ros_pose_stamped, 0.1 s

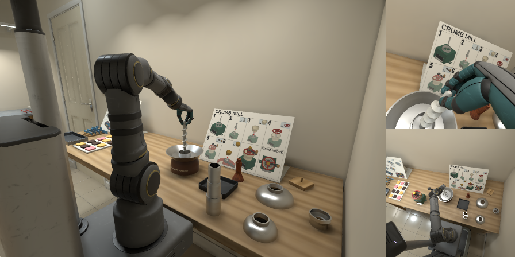R 455 166 1099, 21 26 -94, 88 -47 6, 4, tips 12 31 104, 19 47 105, 5 49 105. Base. Camera -211 -391 1301, 77 58 -26, 60 -80 -1
pose: {position: {x: 0.4546, y: 0.1658, z: 1.0991}, orientation: {x: -0.844, y: -0.509, z: -0.158, w: 0.060}}
gripper: {position: 0.0042}
thumb: {thumb_x: 0.0124, thumb_y: 0.0312, thumb_z: 0.1042}
index: {index_x: 0.0193, index_y: 0.0471, index_z: 0.1049}
middle: {middle_x: 0.0048, middle_y: 0.0489, middle_z: 0.1053}
base: {forward: 0.0000, left: 0.0000, turn_left: 0.000}

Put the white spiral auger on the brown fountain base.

pose: {position: {x: 0.4545, y: 0.1658, z: 1.0919}, orientation: {x: -0.844, y: -0.509, z: -0.159, w: 0.060}}
gripper: {position: 0.0000}
thumb: {thumb_x: 0.0116, thumb_y: 0.0403, thumb_z: 0.1012}
index: {index_x: 0.0185, index_y: 0.0430, index_z: 0.1034}
middle: {middle_x: 0.0050, middle_y: 0.0437, middle_z: 0.1033}
